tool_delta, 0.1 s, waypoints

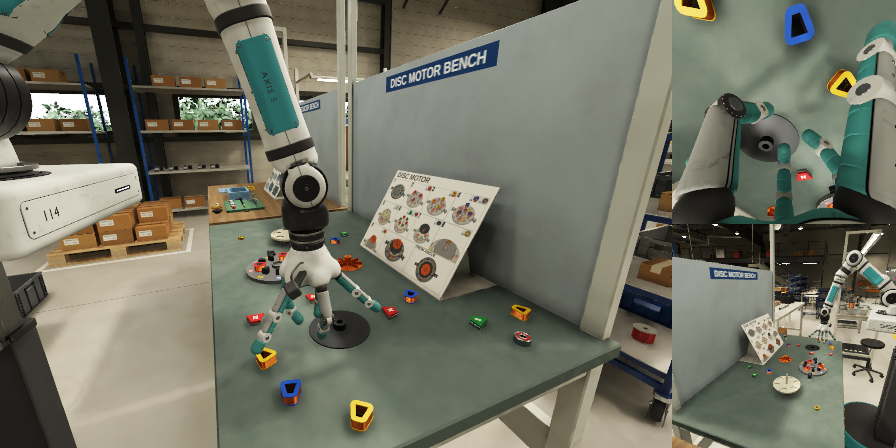R -45 326 479, 4 100 0, -45 1 89, 50, tips 0 -33 146, 111 -36 131, 19 26 146, -19 27 146, -111 -36 131. Base. Camera 389, 0 28 96, 100 1 0

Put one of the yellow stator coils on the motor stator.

R500405508504500546499t500500500i501499499m499499500r500500500l499499498 B500500500
